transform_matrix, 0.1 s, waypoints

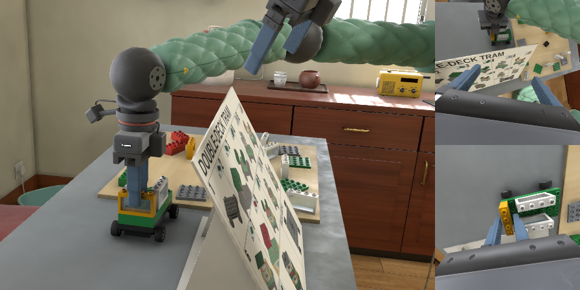R 982 207 87, 0 0 -100, -33 -94 0, 25. L 789 306 348, 26 -43 -87, -67 -73 16, 110. Base. Camera 997 1031 440, -17 -94 -30, -99 16 5
right matrix: 0.945 -0.328 -0.004 0.982 -0.328 -0.945 -0.001 0.207 -0.003 0.002 -1.000 0.087; gripper: 0.025
left matrix: 0.700 -0.666 0.257 0.789 -0.537 -0.729 -0.425 0.306 0.471 0.160 -0.868 0.348; gripper: 0.110
base: 0.000 0.000 0.000

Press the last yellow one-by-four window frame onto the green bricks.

right matrix: 0.945 -0.328 -0.004 0.976 -0.328 -0.945 0.002 0.189 -0.004 -0.001 -1.000 0.127; gripper: 0.030
left matrix: 0.703 -0.663 0.257 0.789 -0.536 -0.732 -0.422 0.306 0.467 0.159 -0.870 0.348
base: 0.000 0.000 -0.001
